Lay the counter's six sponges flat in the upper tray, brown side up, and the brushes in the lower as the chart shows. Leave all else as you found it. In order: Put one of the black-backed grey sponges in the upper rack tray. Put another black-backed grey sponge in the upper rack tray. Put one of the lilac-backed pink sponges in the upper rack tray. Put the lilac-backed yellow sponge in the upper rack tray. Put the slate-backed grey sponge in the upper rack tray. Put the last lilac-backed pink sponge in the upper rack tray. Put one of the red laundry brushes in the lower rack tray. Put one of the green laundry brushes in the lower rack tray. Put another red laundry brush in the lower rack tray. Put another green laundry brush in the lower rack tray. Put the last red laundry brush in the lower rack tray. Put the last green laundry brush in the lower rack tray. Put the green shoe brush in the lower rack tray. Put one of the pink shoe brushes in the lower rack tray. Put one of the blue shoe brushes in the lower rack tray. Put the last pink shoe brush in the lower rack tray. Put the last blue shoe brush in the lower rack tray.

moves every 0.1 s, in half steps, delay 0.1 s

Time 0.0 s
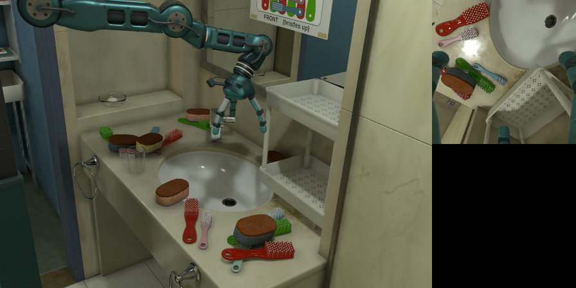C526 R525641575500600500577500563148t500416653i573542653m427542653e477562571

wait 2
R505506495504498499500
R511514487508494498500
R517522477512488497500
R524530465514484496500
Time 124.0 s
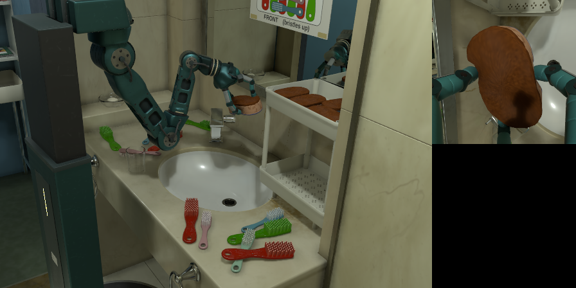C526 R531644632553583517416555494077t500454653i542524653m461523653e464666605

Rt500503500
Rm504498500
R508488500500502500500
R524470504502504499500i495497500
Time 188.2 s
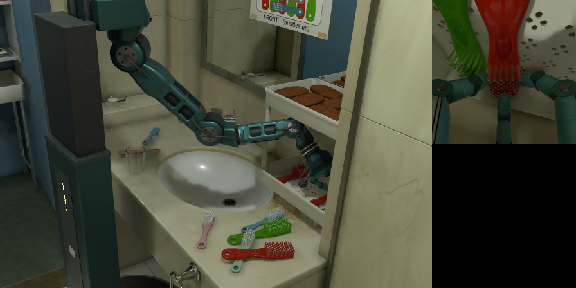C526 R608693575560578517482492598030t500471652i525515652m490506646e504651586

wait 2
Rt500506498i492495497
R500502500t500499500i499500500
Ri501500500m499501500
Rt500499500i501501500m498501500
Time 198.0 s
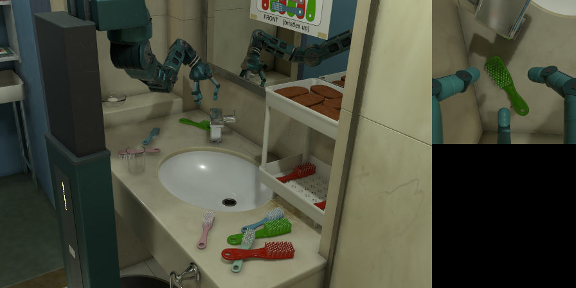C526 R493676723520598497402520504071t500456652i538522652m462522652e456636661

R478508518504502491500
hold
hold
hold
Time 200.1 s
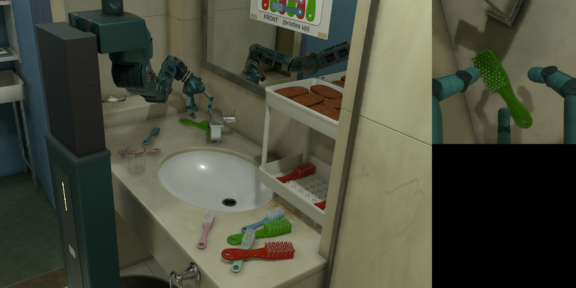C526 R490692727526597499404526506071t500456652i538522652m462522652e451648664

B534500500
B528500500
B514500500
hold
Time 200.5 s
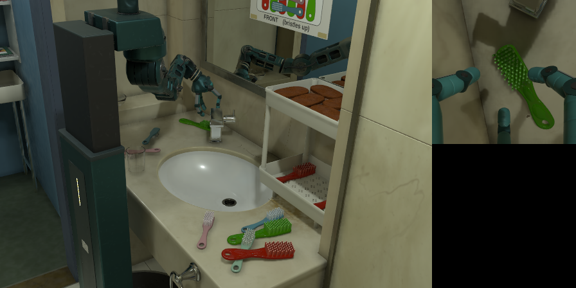C526 R500693736525597498403525506071t500456652i538522652m462522652e460648672

hold
hold
hold
hold
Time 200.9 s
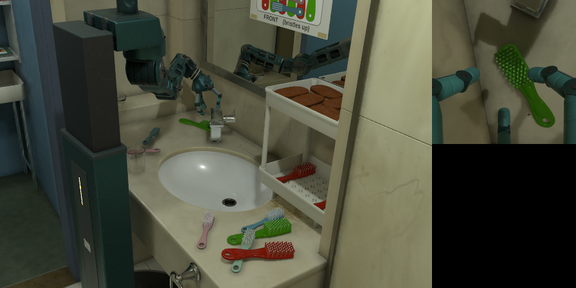C526 R499692735526597499404526506071t500456652i538522652m462522652e461648672

R502502501
hold
hold
hold
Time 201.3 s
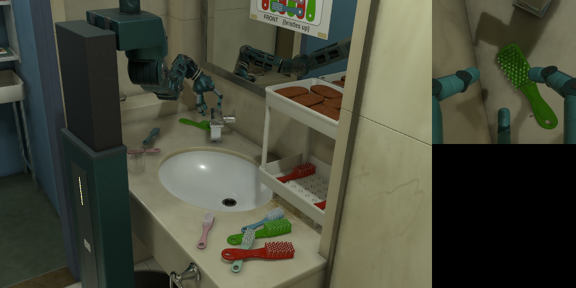C526 R500692735526597498404526506071t500456652i538522652m462522652e461648672

R504522499
R503542497498498501500
R501552496
R501552496500498500500
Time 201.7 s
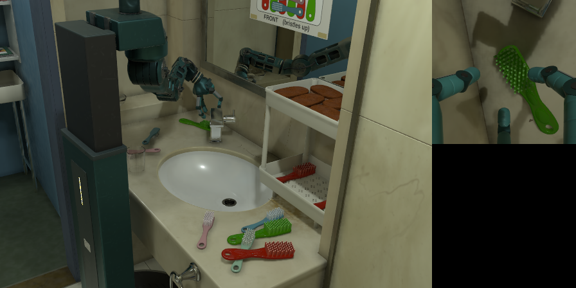C526 R500697735525597498403525506071t500456652i538522652m462522652e461649671

R501548498
R500542500
R500530500
R500522500
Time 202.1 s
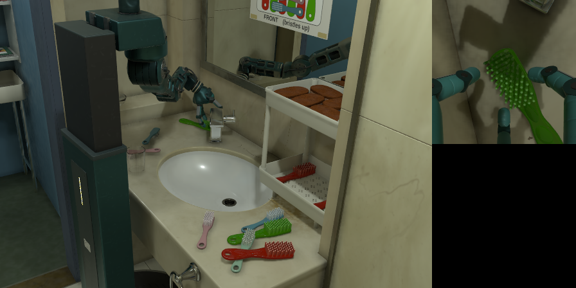C526 R500707734525597498403526505071t500456652i538522652m462522652e461649671

R500512500
hold
hold
hold
hold
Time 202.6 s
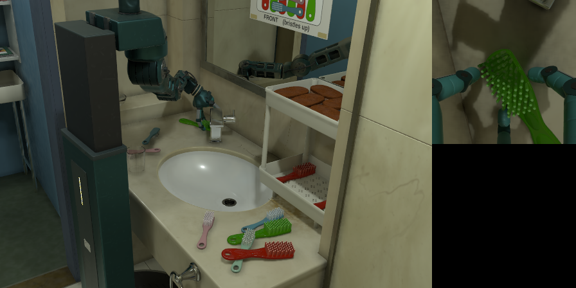C526 R500710735525597498403525505071t500456652i538522652m462522652e461648672

Rt500505500i495497500m505497500
Rt500511500i491495500m510494500
Rt500512500i490494500m510494500
Rt500501499i497498499m502499499
Rt500503498i491495497m506497497
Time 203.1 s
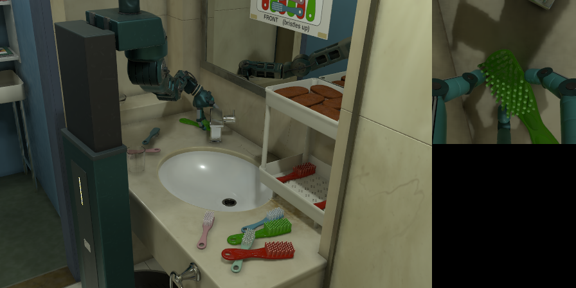C526 R500710735525597498403525505057t500464653i534519653m469518653e461648672

Rt500509496i484491494m512493495
R500494500t500511497i483490494m514492495
R502484499
R502466501t500506498i483490494m511494496
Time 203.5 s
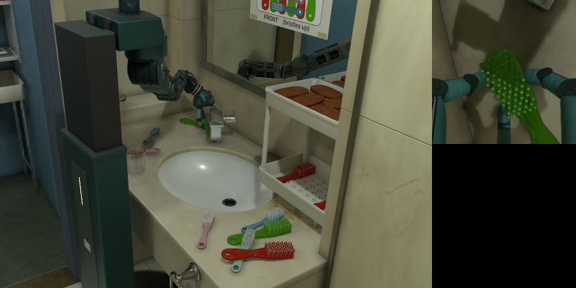C526 R500709735525597498403525505052t500468650i533519652m472516651e461648672

R502446501501500502500t500504499m511494497
R510432497508506506500m511495497
R522428488518512512500i482490494m511495497
R530432482526516520500m511495496
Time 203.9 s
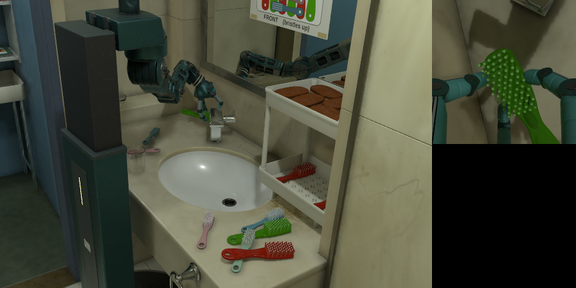C526 R502697734522597502403522509051t500468651i532519652m472516651e462650670

R536438478531520525500i482490494m512496496
R539444477535520524500i482490494m512496496
R539448475537518523500i482490494m512496497
R536452474539518521500i482490494m512497497
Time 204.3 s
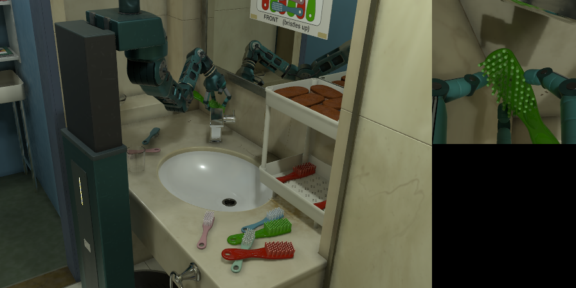C526 R509684730508597524403501525051t500468651i532519652m472516651e470657665

R534454472540518518500i482490494m512497497
R531456469540516518500i482490494m512497496
R530456467540514516500i482491494m512497496
R529458467537514515500i482491494m513497496
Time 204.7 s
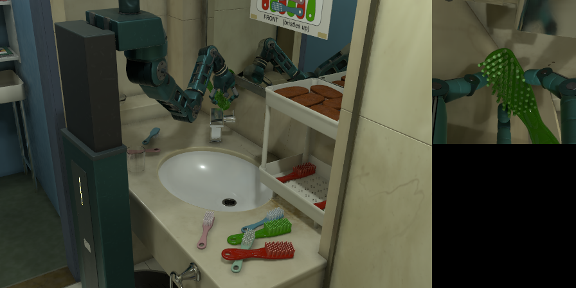C526 R516674725500585552408479534051t500468651i532519652m472516651e478663656

R527462468535516513500i482491494m513498496
R523464469534516512500i482491494m513498496
R522464467534514512500i482491494m513498496
R522464465532514512500i482491493m513499496
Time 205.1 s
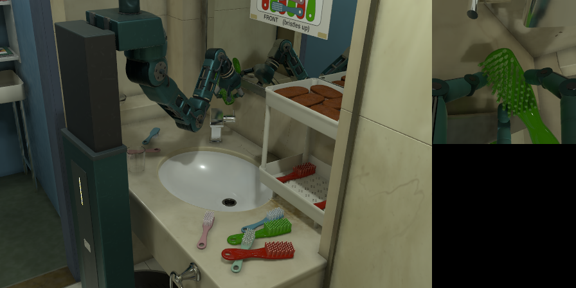C526 R521665718500568573415461536051t500468651i533519652m472516651e483668648

R521464463532516512500i481491493m513499496
R519464464532518512500i482491493m513499496
R519464464530518513500i482491494m513499496
R521464463530518513500t500504499i482491494m513499496
